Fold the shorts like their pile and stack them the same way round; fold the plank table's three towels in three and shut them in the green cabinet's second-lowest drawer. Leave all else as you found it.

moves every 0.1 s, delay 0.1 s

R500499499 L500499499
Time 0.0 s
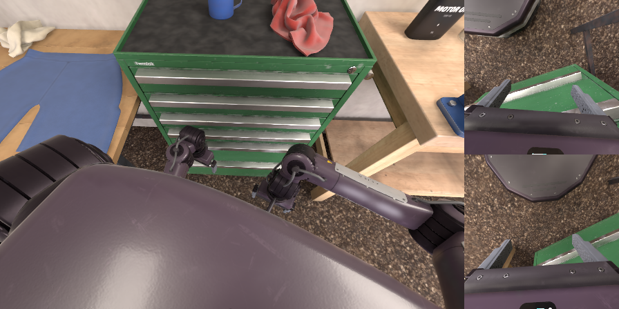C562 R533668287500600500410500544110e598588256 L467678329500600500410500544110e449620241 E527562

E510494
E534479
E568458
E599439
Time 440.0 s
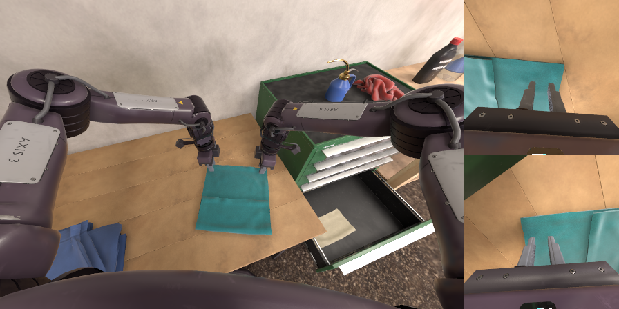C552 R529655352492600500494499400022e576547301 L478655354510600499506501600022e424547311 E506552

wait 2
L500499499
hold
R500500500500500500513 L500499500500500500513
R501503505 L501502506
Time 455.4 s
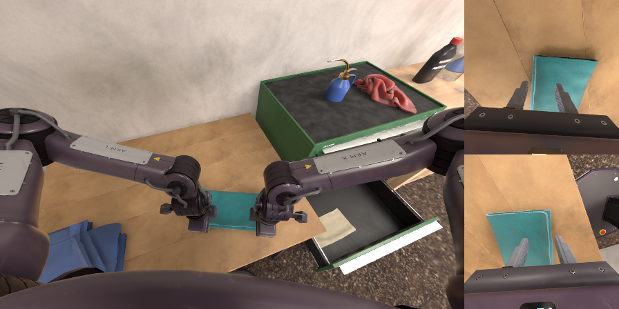C551 R522656299496599514494514401048e590553296 L479656301509599514506485599048e405559303 E506552

hold
L501500499
R500499499
hold
hold
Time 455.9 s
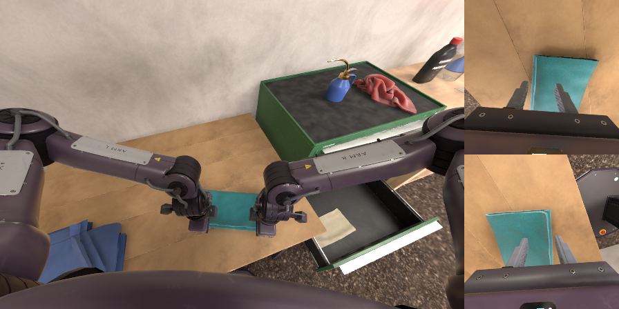C551 R522656299496599514494513401048e590553296 L479656301509599514506486599048e406560303 E506552

R500505499 L500505499
R500511500501500500500 L500511500
R500514500 L500513500
R500514500 L500513500
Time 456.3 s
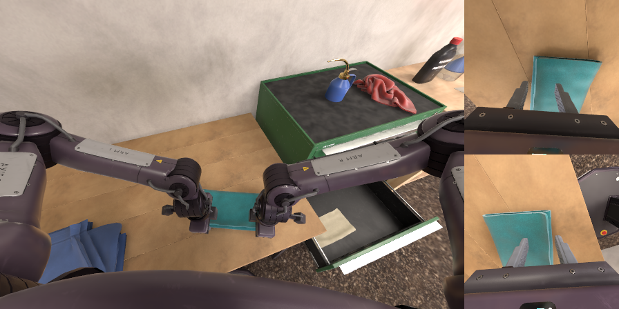C551 R522659299496599514494514401048e589554296 L479659302508599514506485599048e406561303 E506552

R500513500 L500513500499500500500
R501512500 L500511499
R500507500 L500506499
hold
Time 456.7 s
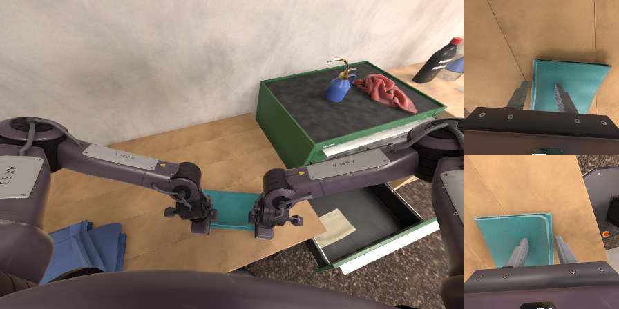C551 R522665299496599514494514401048e589558296 L479665302508599513506487599048e406564303 E506552

R500499499
hold
hold
R500500499 L501501500
R500501499
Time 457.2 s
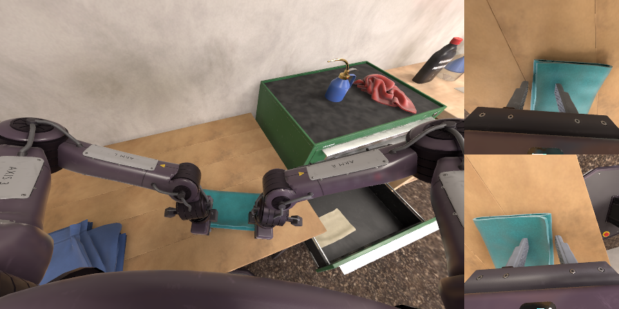C551 R522665299496599514494514401048e589559297 L479665302509599513506487599048e406564303 E506552

hold
L500500499
R500501499 L500501499
hold
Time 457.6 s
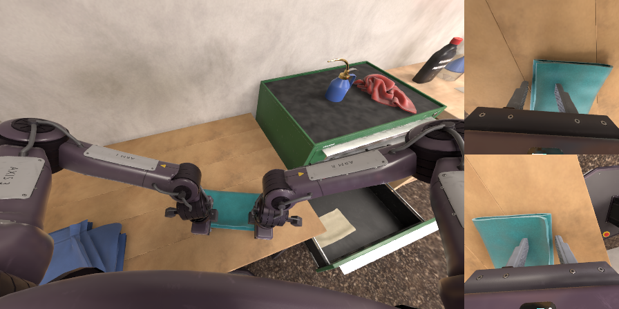C551 R522665299496599514494514401048e589559297 L479665302509599513506487599048e406565303 E506552

L500501499
R500500500
R500501500 L500501500
L501501500
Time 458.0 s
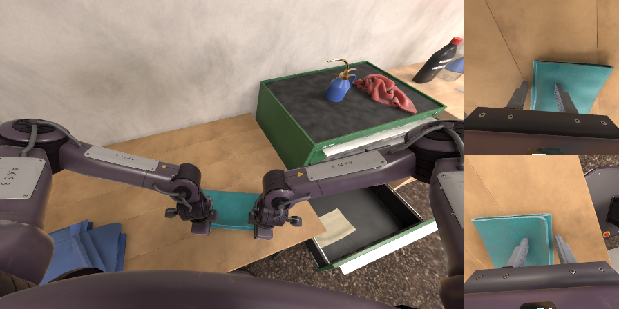C551 R522666300496599515494514401048e588559297 L479666302509599513506487599048e406565303 E506552

R500501499
L500500499
hold
hold
R500500499500500500497 L500500499500500500497
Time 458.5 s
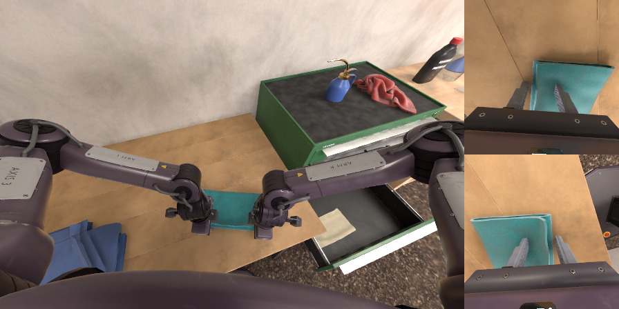C551 R522666299496599515494514401048e588560297 L479666302509599513506486599048e406565303 E506552

hold
hold
hold
L500500499500500500497
R500500499500500500497
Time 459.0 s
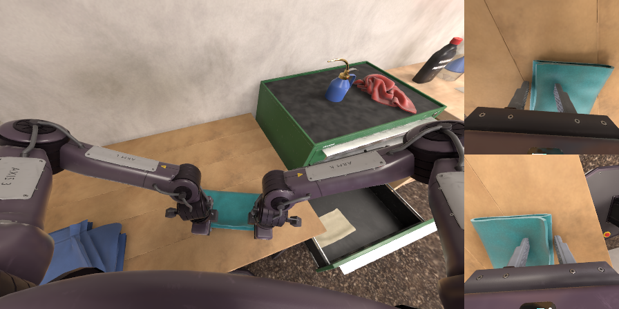C551 R522667299496599515494514401045e588560297 L479666302509599513506486599042e406565303 E506552

R500501499 L500500499500500500497
R501501499500500500497 L501501499
R500501499 L501501499500500500497
R500502499500500500497 L500501499
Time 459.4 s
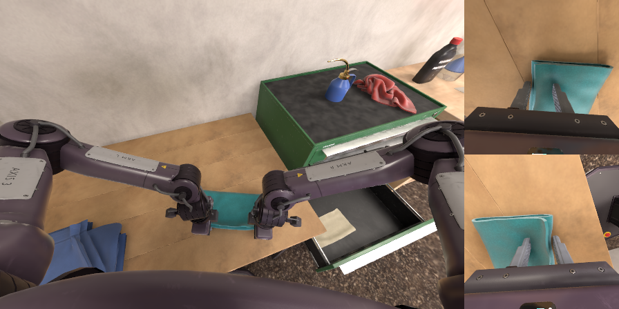C551 R522667300496599515494515401040e588560297 L479667302509599513506486599037e406565303 E506552

L500501499500500500497
R501501499500500500497
L500502498500500500497
R501502498499500500497
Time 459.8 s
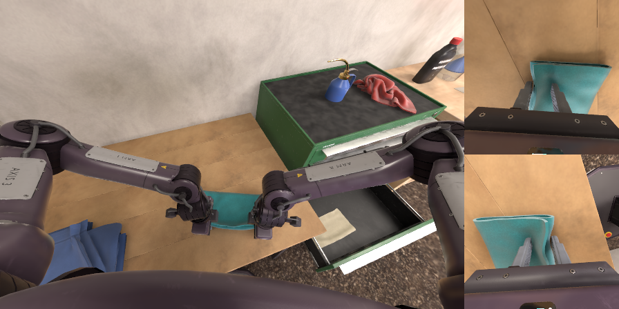C551 R522667300496599516494515401035e588560297 L479667302509599514506486599032e406566303 E506552

L500501498499501500497
R500502498499500500497 L500502498
L500502499499500500497
R501503498499500500497
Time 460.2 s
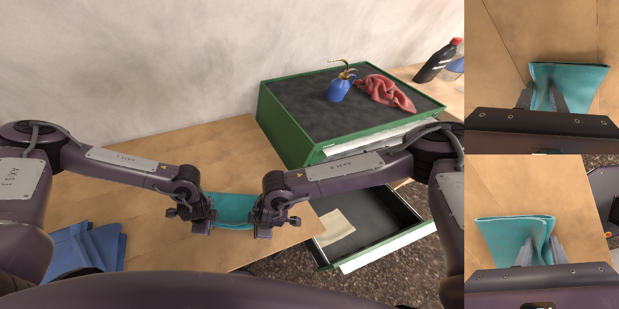C551 R522667300496599515494515401030e588560297 L479667303509599514506486599027e406566303 E506552

L500502498499500500497
R501502498499500500497
L500502498499500500497
R501503498499500500497
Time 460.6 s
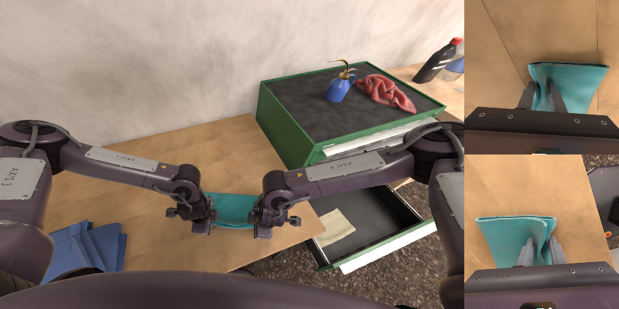C551 R522667300496599515494515401026e588560297 L479667303509599514506486599023e406566303 E506552

L500503498500500500497
R501503498499500500497
L500502497499500500497
R501503498499500499497
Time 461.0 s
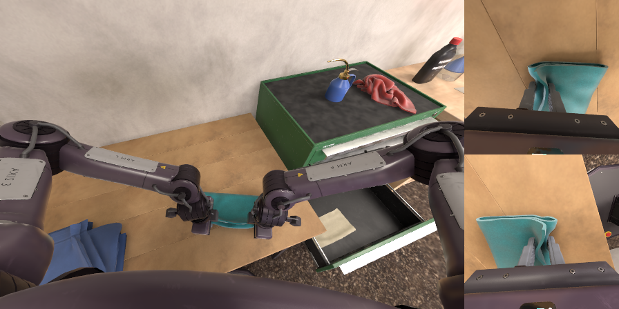C551 R521667300495599515494515401022e589560297 L479667303509598515506485599020e406566303 E506552

L500503497499500501497
R501502497499500500497
hold
R501503498499500500497 L499502497498500500500
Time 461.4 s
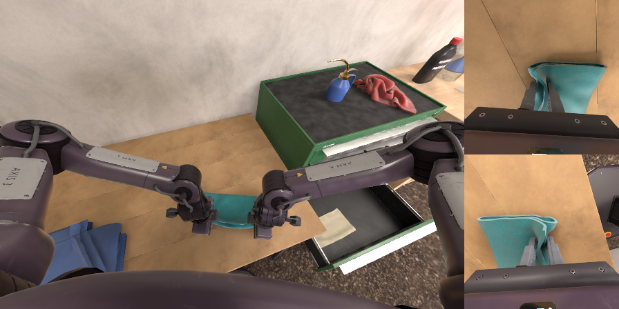C551 R521667300496599515494515401019e588560297 L479667303509599515506485599019e407566303 E506552

hold
hold
L500503498
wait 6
L499502498
hold
hold
L500503498
hold
hold
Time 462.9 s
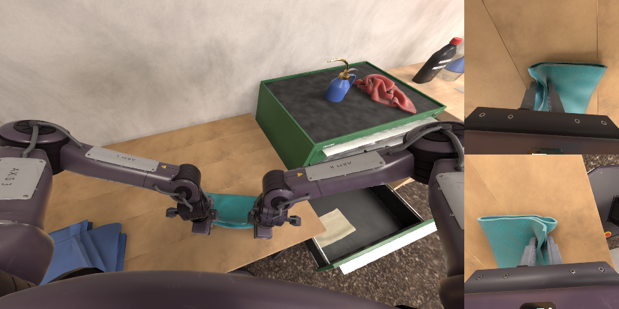C551 R521667300495599515494515401018e588560297 L479667303509599514506486599018e406566303 E506552

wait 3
R501503498500500500491 L499502498499500500491
R501503498500500500491 L499502498499500500491
R502502498499500500491 L500503498499500500491
L500502498
R502497497498501498494 L499497498499500500493
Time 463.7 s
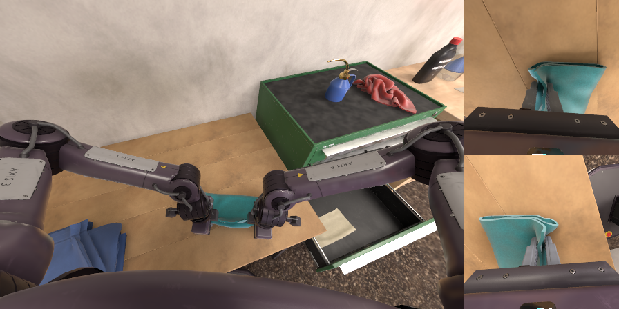C551 R521667300495599516494515401011e589560297 L479667303509599514506486599014e406566303 E506552

R502490498498501497494 L499490499499500500493
R501483501498500497495 L500483501498500500494
R501477504498500497495 L500477504498500499494
R501473507499501497495 L500472508499500499495
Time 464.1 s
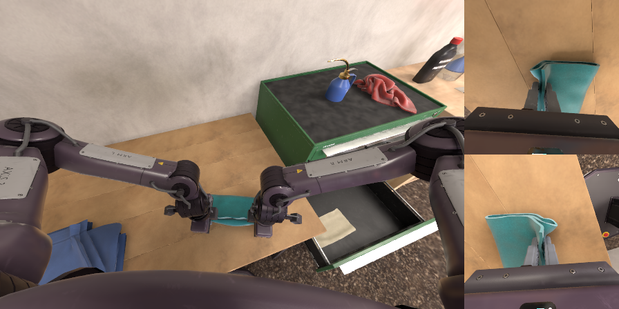C551 R522662300498599513494513401009e588558297 L479662303510599512506487599011e405563302 E506552

R501470510 L500470510
R502468515e501476499 L501469515501500500500e499479501
R503469519501500499500e502477498 L502469520e499479501
R503472522 L502472522502500500500
